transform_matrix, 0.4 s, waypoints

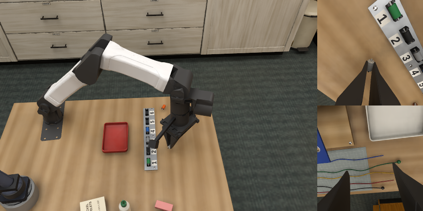R 397 -298 127, 3 -2 -100, 0 100 -2, 75. L 461 104 36, 4 -1 -100, -62 79 -3, 10. Camera 360 -414 822, 8 66 -75, 99 -13 -1
right matrix: -1.000 -0.005 0.025 0.397 -0.005 1.000 -0.018 -0.298 -0.025 -0.018 -1.000 0.127; gripper: 0.075
left matrix: -0.786 -0.617 0.035 0.461 -0.617 0.787 -0.006 0.104 -0.024 -0.027 -0.999 0.036; gripper: 0.010

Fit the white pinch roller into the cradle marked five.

right matrix: -1.000 -0.005 0.026 0.397 -0.006 1.000 -0.018 -0.298 -0.025 -0.018 -1.000 0.127
left matrix: -0.358 -0.933 0.016 0.422 -0.933 0.359 0.016 0.181 -0.021 -0.009 -1.000 0.048; gripper: 0.000
